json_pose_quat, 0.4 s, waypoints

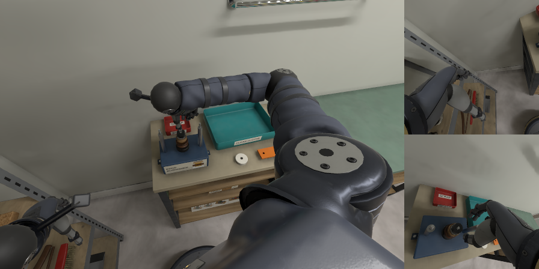R 471 -296 233, 0 0 -100, 51 -86 0, 41, tips 15 19 124, 24 75 125, 6 75 125, -10 40 66, -21 39 59. L 420 120 201, 0 0 -100, -100 0 0, 96, tips 15 12 123, 21 -106 124, 4 -106 125, -13 -107 122, -28 -104 102. Base. Head -43 50. Camera 106 -52 686, 47 -44 -77, -68 -73 0
{"right": {"position": [0.471, -0.296, 0.233], "rotation": [0.001, 0.964, 0.266, 0.000], "gripper": 0.041, "thumb": [0.015, 0.019, 0.124], "index": [0.024, 0.075, 0.125], "middle": [0.006, 0.075, 0.125], "ring": [-0.010, 0.040, 0.066], "little": [-0.021, 0.039, 0.059]}, "left": {"position": [0.420, 0.120, 0.201], "rotation": [0.002, -0.708, 0.707, 0.000], "gripper": 0.096, "thumb": [0.015, 0.012, 0.123], "index": [0.021, -0.106, 0.124], "middle": [0.004, -0.106, 0.125], "ring": [-0.013, -0.107, 0.122], "little": [-0.028, -0.104, 0.102]}, "base": [0.000, 0.000, 0.000], "head": [-0.750, 0.876]}

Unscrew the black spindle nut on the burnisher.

{"right": {"position": [0.479, -0.287, 0.187], "rotation": [0.001, 0.965, 0.262, 0.000], "index": [0.024, 0.076, 0.126], "little": [-0.022, 0.039, 0.059]}}
